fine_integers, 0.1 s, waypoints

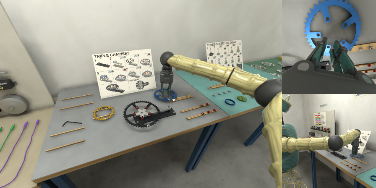R 828 -124 894, -10 -6 -99, -6 -100 7, 21. Base. Camera 138 4 1385, 81 5 -59, 6 -100 0
82772,-12418,89447,30741,-927,-1569,2091,0,0,0

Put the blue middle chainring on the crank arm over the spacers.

82373,-12441,88447,30600,-930,-1409,2091,0,0,-9
